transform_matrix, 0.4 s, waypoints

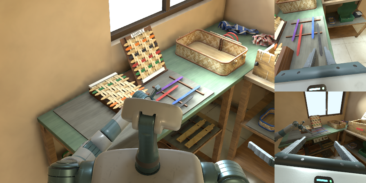R 341 -451 1108, 89 37 -25, 33 -92 -20, 128. L 778 -105 901, 53 -49 -69, -68 -73 0, 34. Base. Camera -573 9 2030, 80 2 -60, 2 -100 -1
right matrix: 0.307 0.328 0.893 0.341 -0.092 -0.924 0.371 -0.451 0.947 -0.196 -0.254 1.108; gripper: 0.128
left matrix: 0.508 -0.679 0.531 0.778 -0.466 -0.735 -0.493 -0.105 0.725 0.003 -0.689 0.901; gripper: 0.034
base: 0.000 0.000 0.000

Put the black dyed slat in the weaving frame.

right matrix: 0.306 0.329 0.893 0.341 -0.091 -0.924 0.371 -0.451 0.948 -0.195 -0.253 1.108
left matrix: 0.508 -0.673 0.538 0.793 -0.464 -0.740 -0.488 -0.119 0.726 -0.002 -0.687 0.866
